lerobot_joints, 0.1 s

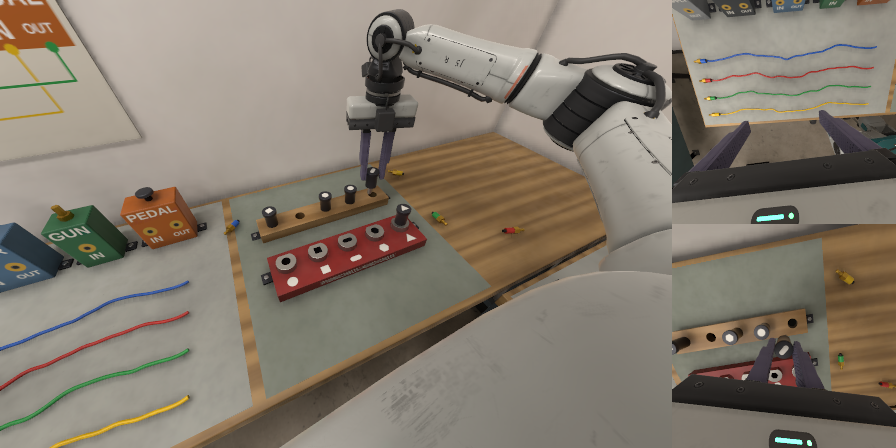R joints 99 52 -88 83 -86 100 54, 519 -337 117, 0 0 -100, -38 -92 0, 32. L joints -1 124 15 89 125 -102 7, 365 474 282, 0 0 -100, 0 -100 0, 128. Torso joints 367. Base. Head -28 46. Camera 141 -38 436, 61 -32 -72, -47 -88 0
{"right_j1.pos": 98.8, "right_j2.pos": 51.8, "right_j3.pos": -87.9, "right_j4.pos": 82.5, "right_j5.pos": -86.0, "right_j6.pos": 99.6, "right_j7.pos": 53.6, "right_grip.pos": 25, "left_j1.pos": -1.5, "left_j2.pos": 124.1, "left_j3.pos": 15.0, "left_j4.pos": 88.7, "left_j5.pos": 124.6, "left_j6.pos": -101.7, "left_j7.pos": 7.4, "left_grip.pos": 100, "t1.pos": 366.6, "forward.pos": 0.0, "left.pos": 0.0, "turn_left.pos": 0.0, "pan.pos": -27.9, "tilt.pos": 46.3}

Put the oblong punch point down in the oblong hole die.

{"right_j1.pos": 99.1, "right_j2.pos": 52.4, "right_j3.pos": -87.2, "right_j4.pos": 90.0, "right_j5.pos": -84.4, "right_j6.pos": 100.0, "right_j7.pos": 70.1, "right_grip.pos": 15, "left_j1.pos": -1.4, "left_j2.pos": 124.1, "left_j3.pos": 14.9, "left_j4.pos": 88.7, "left_j5.pos": 124.6, "left_j6.pos": -101.6, "left_j7.pos": 7.4, "left_grip.pos": 100, "t1.pos": 366.7, "forward.pos": 0.0, "left.pos": 0.0, "turn_left.pos": 0.0, "pan.pos": -27.9, "tilt.pos": 46.3}
